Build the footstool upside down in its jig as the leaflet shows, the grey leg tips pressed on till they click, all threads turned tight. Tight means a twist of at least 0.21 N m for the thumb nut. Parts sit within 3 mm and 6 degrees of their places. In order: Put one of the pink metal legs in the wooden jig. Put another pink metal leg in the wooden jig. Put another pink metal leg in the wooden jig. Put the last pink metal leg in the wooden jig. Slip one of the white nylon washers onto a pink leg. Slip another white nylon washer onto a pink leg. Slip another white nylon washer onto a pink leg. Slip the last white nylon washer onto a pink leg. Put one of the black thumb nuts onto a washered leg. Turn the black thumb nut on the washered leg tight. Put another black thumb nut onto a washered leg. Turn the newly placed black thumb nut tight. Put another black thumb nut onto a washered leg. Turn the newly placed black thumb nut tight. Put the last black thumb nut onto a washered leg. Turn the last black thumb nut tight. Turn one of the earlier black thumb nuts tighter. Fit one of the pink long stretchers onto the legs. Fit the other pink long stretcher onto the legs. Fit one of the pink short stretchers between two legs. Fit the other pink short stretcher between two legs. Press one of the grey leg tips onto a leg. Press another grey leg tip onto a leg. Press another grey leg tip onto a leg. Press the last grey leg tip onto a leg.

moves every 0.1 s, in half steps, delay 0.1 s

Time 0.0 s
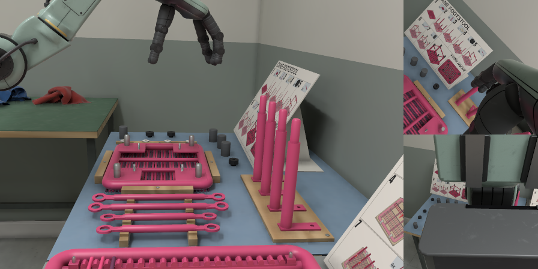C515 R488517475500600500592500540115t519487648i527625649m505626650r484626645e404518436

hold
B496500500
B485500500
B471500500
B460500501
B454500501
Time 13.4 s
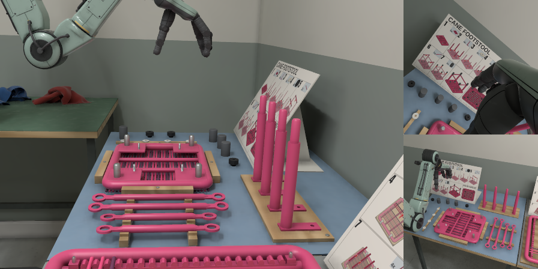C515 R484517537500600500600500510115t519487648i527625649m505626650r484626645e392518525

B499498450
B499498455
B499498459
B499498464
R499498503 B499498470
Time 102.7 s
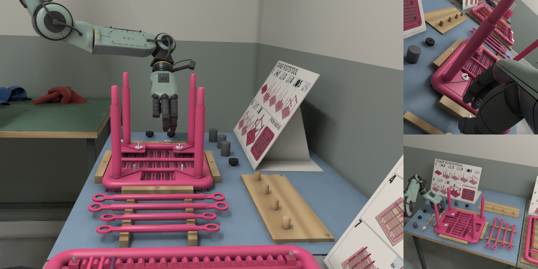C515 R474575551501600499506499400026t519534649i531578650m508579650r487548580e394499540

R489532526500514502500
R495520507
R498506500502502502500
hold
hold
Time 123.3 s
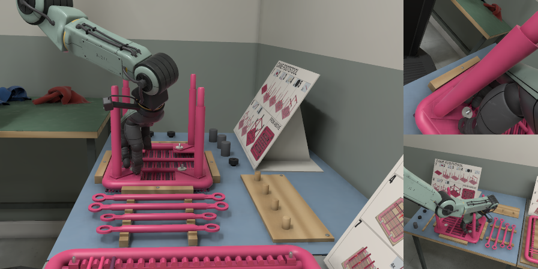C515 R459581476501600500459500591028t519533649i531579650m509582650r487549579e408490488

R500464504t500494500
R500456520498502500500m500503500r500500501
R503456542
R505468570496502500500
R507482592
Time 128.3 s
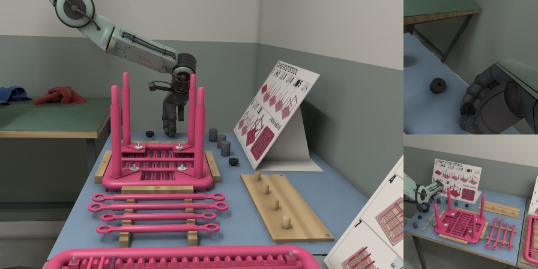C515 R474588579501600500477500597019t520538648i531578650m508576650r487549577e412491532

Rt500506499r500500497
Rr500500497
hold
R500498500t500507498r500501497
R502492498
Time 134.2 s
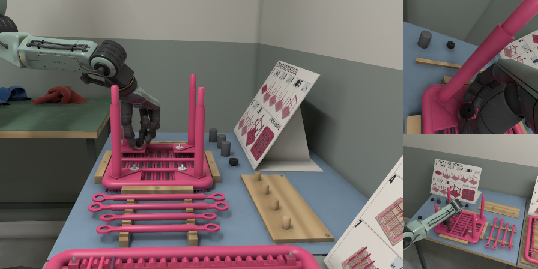C515 R455578520501600500553500585032t519530649i531582650m508582650r487548578e362509516

R506502499513500521500
R510502499515500524500
R508502501515500522500
R503500508510500513500
R498498516
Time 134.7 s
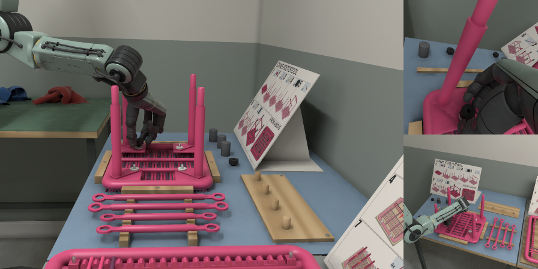C515 R456578521483598511553500585032t519530649i531582650m508582650r487549580e373508512

R495498527
R498500534
R506500535t502505499
R516500532500500500500t502507499
R527500523t500510498
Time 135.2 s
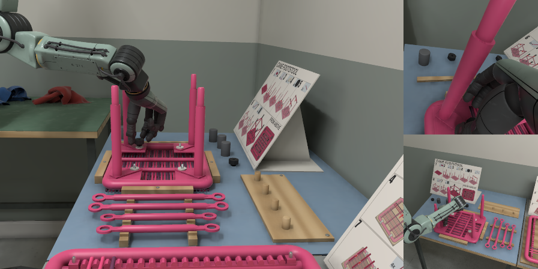C515 R456578528482598511553500585039t521523650i531582650m508582650r487549580e372508513

R534500512t497511498
R534500498t495509498
R532498484500500498500t492506499
R519500471t492500500
R506500467t495497501
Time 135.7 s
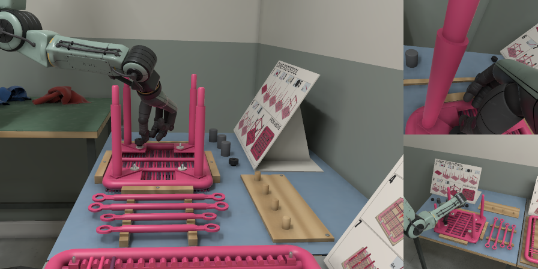C515 R463578529482598511554500584025t520538647i531582650m508582650r487549580e379507513

R490500469t497494501
R481500474t499491502
R472502483t501490502
R467502496t503490502
R469502508t505492501
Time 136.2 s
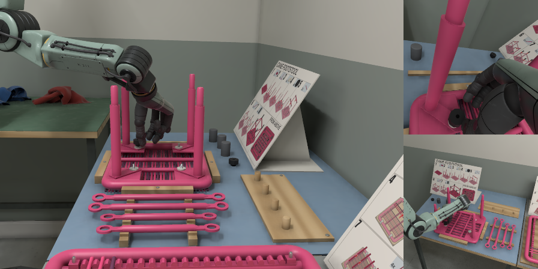C515 R460578522483598511554500584030t513533648i531582650m508582650r487549580e378507511

R474502521t508494501
R486502530t509499501
R498502534t509504500
R512502533t507509500
R523500525t503513499
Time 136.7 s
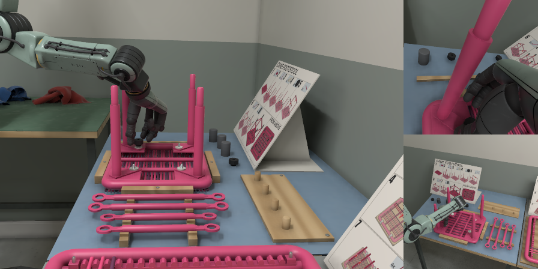C515 R456578528482598511553501585044t522518650i531582650m508582650r487549580e373508513

R534498512t499515499
R536498500t496514498
R533498486t493510498
R521502473t490503499
R508502467t490498500
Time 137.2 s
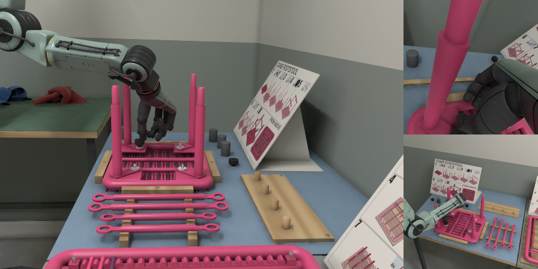C515 R463578529482598511554500584024t526539647i531582650m508582650r487549580e379507513

R494502467t491493501
R481502474t493490502
R472500483t497490502
R469500496t500490502
R469502508t504490502
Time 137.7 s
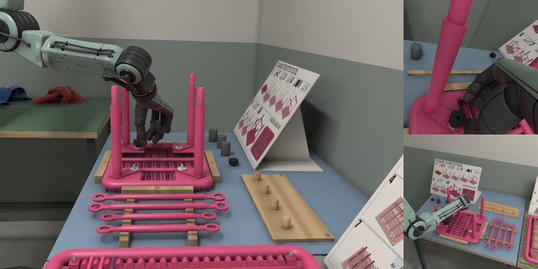C515 R460578522483598511554500584027t511535647i531582650m508582650r487549580e378507511

R472502522t509492502
R482502531t512498501
R498502534t512502501
R512502535t510508500
R526500527t506513499
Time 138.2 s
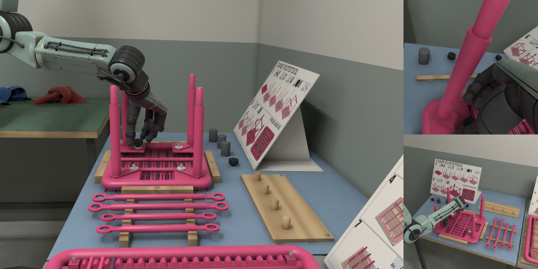C515 R456579527482598511553501585046t521517650i531582650m508582650r487549580e373508513

R534498516t501516498
R534498500t497515498
R533498486t494512498
R523500473t492504499
R510500467t490499500
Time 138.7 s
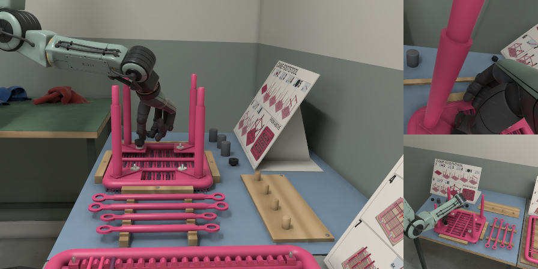C515 R463578529482598511554500584024t528539647i531582650m508582650r487549580e378507513

R494502468t489494501
R482502472t491490502
R472500483t495488502
R469500494t499488502
R478502499t503488503
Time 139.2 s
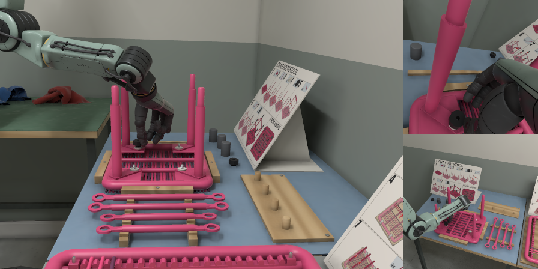C515 R460578522483598511554500584026t511536646i531582650m508582650r487549580e378507511

Rt508491503
Rt509496502
Rt509499501
Rt508502500
Rt507504500
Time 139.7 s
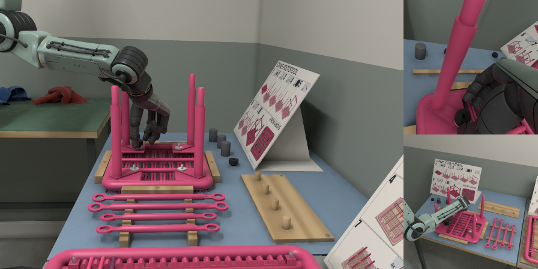C515 R458578522482598511553500585039t517523650i531582650m508582650r487549580e376507512

R497500504t506506499
R491500511t505507499
R484500520t505508499
R490500530t504508499
R498500534t503509499
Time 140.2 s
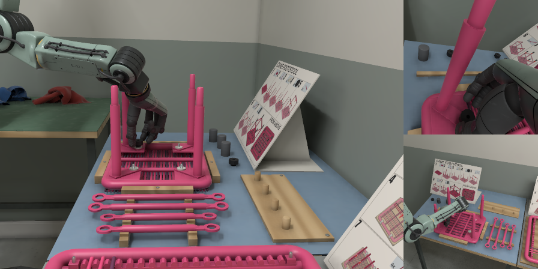C515 R456579524482598511553500585038t521524649i531582650m508582650r487549580e374508512

R512498533t501511498
R526498527t498511498
R534498516t496510498
R535500504t494507499
R531500488t492502499
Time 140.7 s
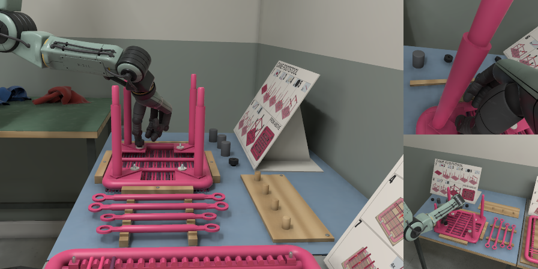C515 R460579530482598511554501584026t526536648i531582650m508582650r487549580e375507514

R521500477t492498500
R510500469t494494501
R496500468t496492502
R483500474t498490502
R473500481t500489502
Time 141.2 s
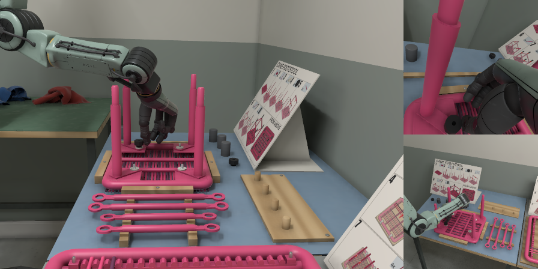C515 R463579524482598511553500584025t516537647i531582650m508582650r487549580e380506511

R469500494t502490502
R467502506t505491502
R472502520t508495501
R482502531t509499501
R498502534t508504500
